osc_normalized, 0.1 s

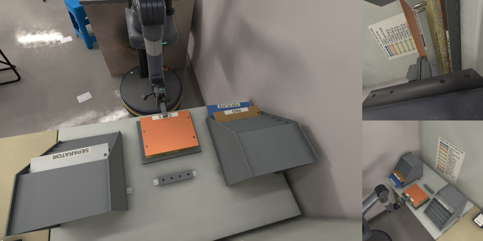R 656 1 70, 100 1 1, 1 0 -100, 0. Base. Camera 1041 -71 798, -42 17 -89, 22 97 8

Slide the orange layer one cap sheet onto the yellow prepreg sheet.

[-0.004, -0.005, -0.018, -0.012, 0.015, 0.000, 1.00, 0.000, 0.000, 0.000]
